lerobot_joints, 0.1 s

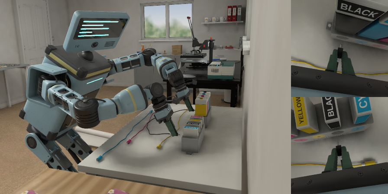R joints 108 32 -72 89 -123 84 -128, 660 -169 47, 44 2 -90, 3 -100 0, 12. L joints 140 35 -120 89 -97 56 -123, 664 227 47, 42 0 -91, -1 -100 0, 12. Torso joints 321. Camera 929 -1283 493, -33 91 -24, 94 33 -3
{"right_j1.pos": 108.3, "right_j2.pos": 31.7, "right_j3.pos": -72.1, "right_j4.pos": 89.3, "right_j5.pos": -122.9, "right_j6.pos": 83.7, "right_j7.pos": -128.0, "right_grip.pos": 11, "left_j1.pos": 140.2, "left_j2.pos": 35.3, "left_j3.pos": -119.8, "left_j4.pos": 89.0, "left_j5.pos": -96.8, "left_j6.pos": 55.9, "left_j7.pos": -123.0, "left_grip.pos": 11, "t1.pos": 321.2}

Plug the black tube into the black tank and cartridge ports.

{"right_j1.pos": 108.6, "right_j2.pos": 31.0, "right_j3.pos": -72.1, "right_j4.pos": 87.2, "right_j5.pos": -123.1, "right_j6.pos": 83.5, "right_j7.pos": -128.3, "right_grip.pos": 0, "left_j1.pos": 139.9, "left_j2.pos": 34.9, "left_j3.pos": -119.5, "left_j4.pos": 87.7, "left_j5.pos": -96.3, "left_j6.pos": 55.9, "left_j7.pos": -123.9, "left_grip.pos": 0, "t1.pos": 321.2}
